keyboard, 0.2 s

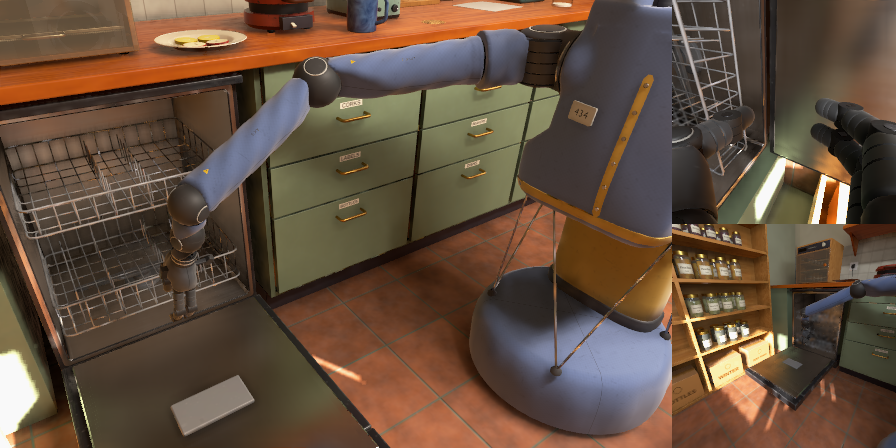R -422 844 1000, -34 91 24, 50 39 -77, 64, tips 0 -44 176, 15 43 178, -15 42 178. Camera 1171, 0 52 85, 100 -1 0

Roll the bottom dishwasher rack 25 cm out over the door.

> a27 r1 w37 i1 x1
